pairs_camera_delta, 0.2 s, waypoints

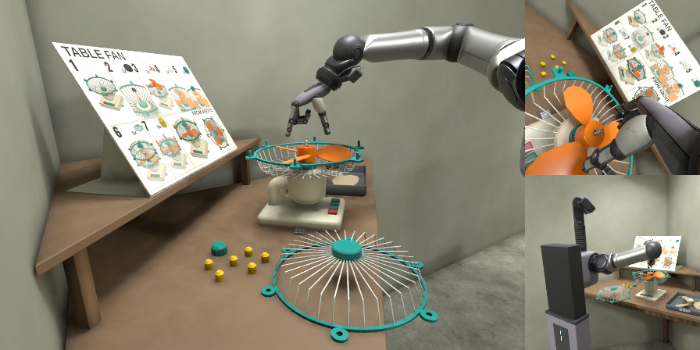R 105 -103 781, 5 96 28, -100 4 4, 56, tips 13 -9 104, 13 84 105, 6 36 63, -8 34 55. Base. Camera 1096, -4 -96 -27

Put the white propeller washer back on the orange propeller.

position x=+13 y=-17 z=+31 rotation rx=-0.1 ry=+0.5 rz=+0.2 grip=-17 thumb thumb_x=+0 thumb_y=+13 thumb_z=+1 index index_x=+0 index_y=-10 index_z=-1 middle middle_x=+0 middle_y=+0 middle_z=+0 ring ring_x=+0 ring_y=+0 ring_z=-1 | base forward=+0 left=+0 turn_left=+0.0
